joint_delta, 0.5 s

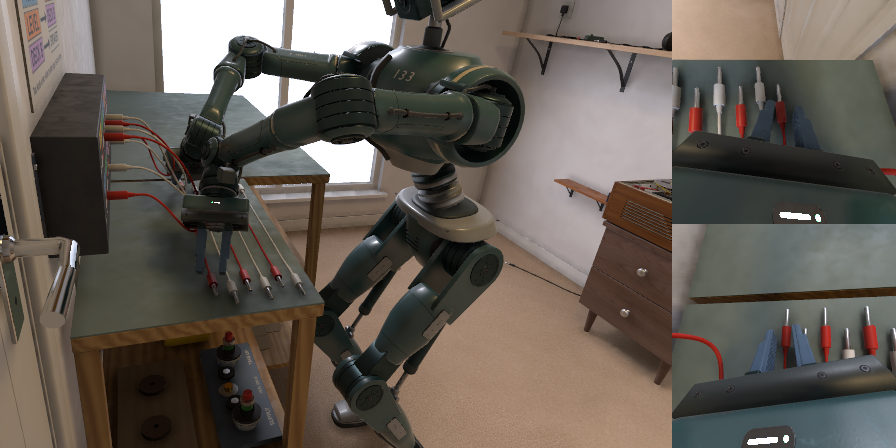R joints 96 22 -120 88 -109 100 -34, 514 -240 30, 14 -69 -71, -98 -20 0, 23. L joints 97 15 -121 86 -108 98 -35, 520 196 30, 21 67 -71, 95 -30 0, 26. Torso joints 317. Base. Camera 647 913 448, -40 -82 -41, -91 39 11

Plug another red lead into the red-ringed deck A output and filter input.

R479488497473500494512500 L481492495480496492508500
